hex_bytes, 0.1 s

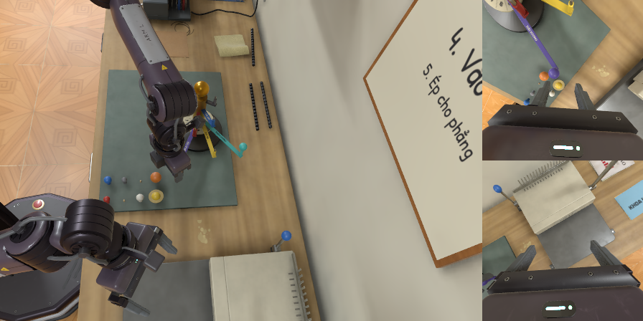R -46 703 140, 45 88 -16, -32 0 -95, 110. L -47 825 440, 4 100 3, 61 0 -79, 49. Base. Camera 984, 14 85 50, 99 -16 0

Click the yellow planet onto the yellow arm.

80080080080080080000075A7D78C47FD7D575F8E0800800800
